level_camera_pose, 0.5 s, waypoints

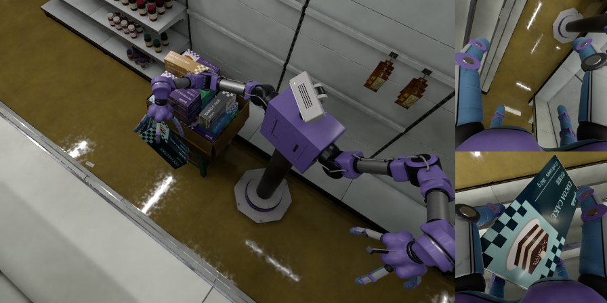R -297 1301 709, -13 89 -43, 5 -43 -90, 131, tips 0 -78 179, 116 0 177, 0 73 179, -124 0 174. L 549 953 70, 0 100 0, -65 0 76, 195, tips 0 110 179, 110 0 179, 0 -110 179, -110 0 179. Camera 2510, 4 91 42, 100 -5 0
R426825427487589457505457410131t500500500i500500500m500500500r500500500 L637738267500600500435500576195t500500500i500500500m500500500r500500500

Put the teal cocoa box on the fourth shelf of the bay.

R433804384497567426509427433116t500530495m500457490r494500496
